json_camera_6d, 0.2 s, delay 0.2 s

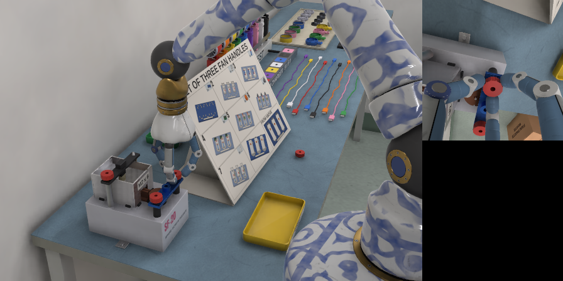R -77 68 1075, 0 87 49, 78 31 -55, 24, tips 0 -20 147, 18 10 146, -17 9 146. Base. Camera 714, 0 -87 -49
{"arm": {"position": [-0.077, 0.068, 1.075], "rotation": [0.631, -0.380, 0.677, 0.776, 0.308, -0.550], "gripper": 0.024, "thumb": [0.000, -0.020, 0.147], "index": [0.018, 0.010, 0.146], "middle": [-0.017, 0.009, 0.146]}, "base": [0.000, 0.000, 0.000]}

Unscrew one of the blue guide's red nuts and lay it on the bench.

{"arm": {"position": [-0.077, 0.069, 1.075], "rotation": [1.000, -0.001, 0.001, 0.001, 0.487, -0.873], "gripper": 0.027, "thumb": [0.000, -0.021, 0.146], "index": [0.019, 0.011, 0.146], "middle": [-0.018, 0.010, 0.146]}, "base": [0.000, 0.000, 0.000]}
